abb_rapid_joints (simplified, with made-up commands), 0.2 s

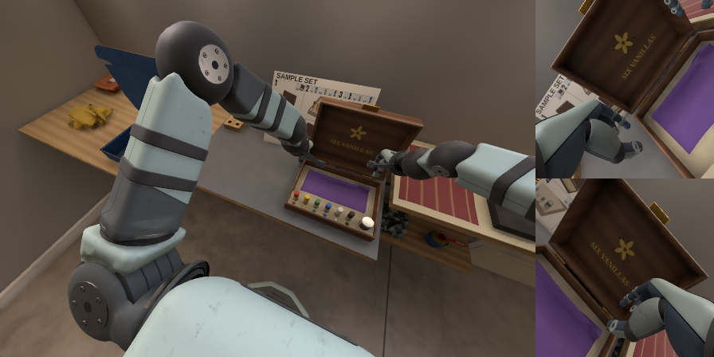R joints 118 29 50 95 39 12 -27, 610 -140 154, 6 10 -99, 100 6 7, 16, tips 13 20 105, 13 59 105, 5 37 62, -9 34 55. L joints 132 3 26 102 24 6 -1, 567 92 137, 0 0 -100, -100 7 0, 14, tips 12 -20 105, 13 -58 106, 5 -36 62, -8 -34 55. Torso joints 787. Base. Head 24 55. Camera 121 28 649, 52 23 -82, 41 -91 0
T_ROB_R: MoveAbsJ [117.7,28.9,50.4,94.9,38.7,12.1,-27.1], v10, fine, tool0;
T_ROB_R: g_MoveTo 15.8;
T_ROB_R: Set_thumb [12.6,19.7,104.8];
T_ROB_R: Set_index [12.9,59.3,105.3];
T_ROB_R: Set_middle [5.1,36.9,62.0];
T_ROB_R: Set_ring [-8.5,33.9,55.4];
T_ROB_L: MoveAbsJ [131.6,2.5,26.1,102.0,24.0,6.4,-0.9], v10, fine, tool0;
T_ROB_L: g_MoveTo 14.3;
T_ROB_L: Set_thumb [12.5,-20.4,104.5];
T_ROB_L: Set_index [12.8,-58.2,105.7];
T_ROB_L: Set_middle [5.5,-36.3,62.3];
T_ROB_L: Set_ring [-8.5,-34.0,55.4];
Set_torso [786.8];
Set_base [0.0,0.0,0.0];
Set_head [24.1,55.0];

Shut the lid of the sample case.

T_ROB_R: MoveAbsJ [119.8,29.8,53.1,95.4,37.3,12.0,-25.1], v300, fine, tool0;
T_ROB_R: g_MoveTo 30.4;
T_ROB_R: Set_thumb [12.6,8.7,104.8];
T_ROB_R: Set_index [12.9,70.3,105.3];
T_ROB_R: Set_middle [4.7,37.0,61.6];
T_ROB_R: Set_ring [-8.5,33.5,55.9];
T_ROB_L: MoveAbsJ [138.1,9.4,25.0,111.9,24.3,8.5,-3.6], v300, fine, tool0;
T_ROB_L: g_MoveTo 29.2;
T_ROB_L: Set_thumb [12.5,-9.3,104.5];
T_ROB_L: Set_index [12.8,-69.2,105.7];
T_ROB_L: Set_ring [-8.5,-34.0,55.5];
Set_torso [787.7];
Set_base [0.0,-0.1,0.0];
